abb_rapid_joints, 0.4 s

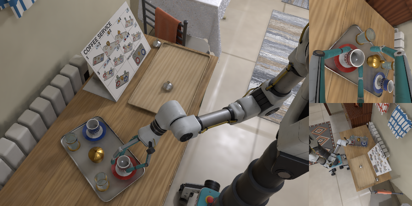R joints 3 11 -45 104 11 -55 60, 499 101 80, 47 50 -73, 88 -33 34, 65, tips 0 -40 200, 34 19 199, -33 20 199. Torso joints 513. Base. Camera 263 473 1049, 18 -57 -80, -93 -37 5
MoveAbsJ [3.3,11.0,-45.0,103.9,10.5,-54.9,60.0], vmax, fine, tool0;
g_MoveTo 65.3;
Set_thumb [0.0,-39.7,199.8];
Set_index [33.6,19.5,199.3];
Set_middle [-33.3,19.8,199.4];
Set_torso [513.3];
Set_base [0.0,0.0,0.0];

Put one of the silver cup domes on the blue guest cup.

MoveAbsJ [1.3,13.6,-44.0,110.5,10.6,-58.2,60.8], vmax, fine, tool0;
g_MoveTo 62.6;
Set_thumb [0.0,-36.7,199.9];
Set_index [31.6,18.5,199.3];
Set_middle [-31.3,17.8,199.4];
Set_base [0.0,0.1,0.0];
